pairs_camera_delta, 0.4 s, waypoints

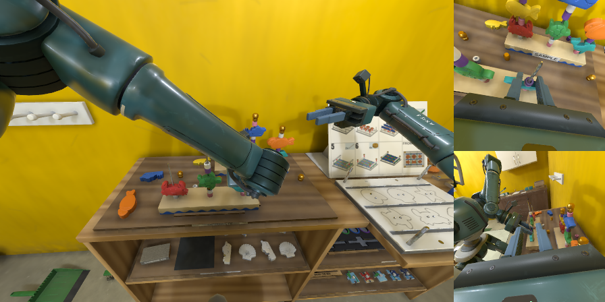R 246 -91 418, -97 23 -9, -20 -51 84, 27. L 52 76 445, -4 21 98, 100 -4 5, 27. Base. Camera 410, 0 -86 -52

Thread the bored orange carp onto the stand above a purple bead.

R: position x=+0 y=+0 z=+0 | L: position x=+1 y=-15 z=-34 rotation rx=-0.2 ry=+0.2 rz=-0.7 grip=+40
